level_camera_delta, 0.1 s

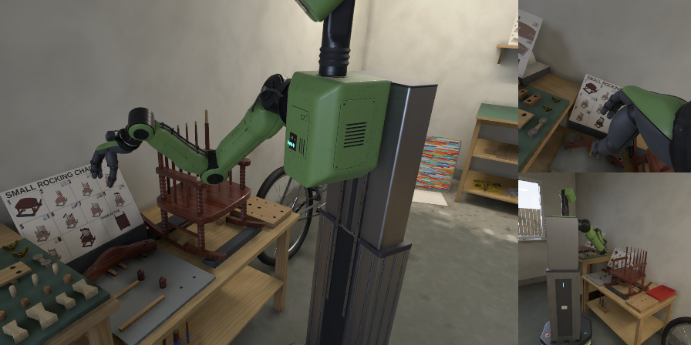R -438 430 937, -23 96 -13, -77 -10 63, 52, tips 15 13 124, 24 81 125, 6 80 125, -10 40 66. Base. Camera 838, 1 39 92, 100 -3 0

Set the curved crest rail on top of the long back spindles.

R500504499500500500501t500500500i500500500m500500500r500500499
